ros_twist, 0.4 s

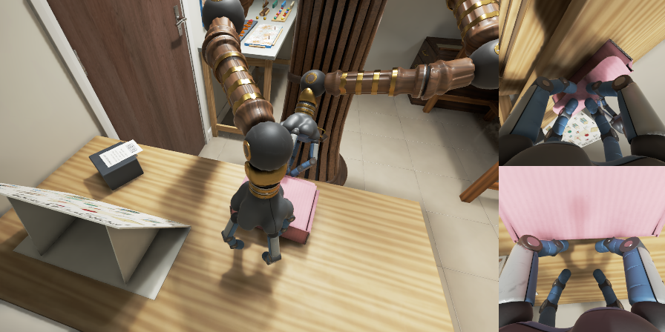R 893 -112 860, 9 -1 -100, 80 59 7, 76, tips 0 -48 179, 46 2 178, 0 48 179, -47 0 179. L 661 -82 869, 75 -11 -66, 14 99 0, 29, tips 0 24 174, 25 -1 175, 0 -24 174, -21 0 173. Base. Camera 1153 -66 1396, -66 -18 -73, -26 96 0

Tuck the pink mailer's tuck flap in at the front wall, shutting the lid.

right_twist: {linear: {x: 0.000, y: 0.000, z: 0.000}, angular: {x: 0.00, y: 0.00, z: 0.00}}
right_gripper: {position: 0.076}
right_thumb: {thumb_x: 0.000, thumb_y: 0.000, thumb_z: 0.000}
right_index: {index_x: 0.005, index_y: -0.006, index_z: 0.001}
right_middle: {middle_x: 0.000, middle_y: 0.000, middle_z: 0.000}
right_ring: {ring_x: 0.000, ring_y: 0.000, ring_z: 0.000}
left_twist: {linear: {x: 0.014, y: -0.002, z: 0.041}, angular: {x: -0.08, y: -0.47, z: 0.00}}
left_gripper: {position: 0.047}
left_thumb: {thumb_x: 0.000, thumb_y: 0.010, thumb_z: 0.004}
left_index: {index_x: 0.017, index_y: -0.001, index_z: 0.005}
left_middle: {middle_x: 0.000, middle_y: -0.014, middle_z: 0.005}
left_ring: {ring_x: -0.011, ring_y: 0.000, ring_z: 0.005}
cmd_vel: {linear: {x: 0.000, y: 0.000}, angular: {z: 0.000}}
